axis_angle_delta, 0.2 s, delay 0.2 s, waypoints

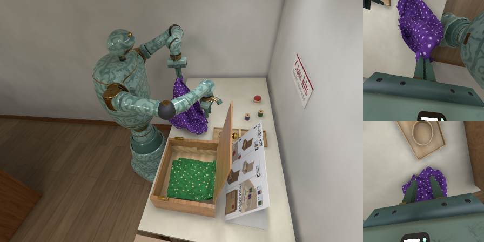R 554 -120 153, 0 1 -100, -38 -92 -1, 33. L 382 41 339, 0 0 -100, -99 13 0, 3. Base. Camera 575 -971 959, -16 69 -70, 99 9 -14

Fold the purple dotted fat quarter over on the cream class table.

right position: 0.2 4.2 -1.6; rotation: -0.29 -0.53 0.80 0.1; gripper: 3.6
left position: 0.0 0.0 0.0; rotation: 0.04 -0.01 1.00 0.2; gripper: 0.0
base: 0.0 0.0 0.0
